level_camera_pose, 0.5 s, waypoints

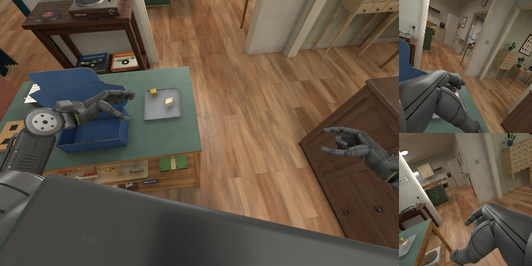R 352 400 207, -79 47 40, 45 0 89, 35, tips 12 6 104, 12 72 105, 5 36 62, -9 34 56, -18 32 50. L -220 398 325, 88 47 6, 7 0 -100, 81, tips 13 10 103, 18 -89 104, 3 -90 105, -11 -90 102, -24 -88 86. Base. Camera 630, 0 87 50, 100 0 0
R588600302421547540545500589035t500500500i500500500m500500500r500500500l500500500 L445599331588547506507500400081t500500500i500500500m500500500r500500500l500500500 B500500500

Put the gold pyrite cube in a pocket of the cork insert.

Rm500500499 B502466481
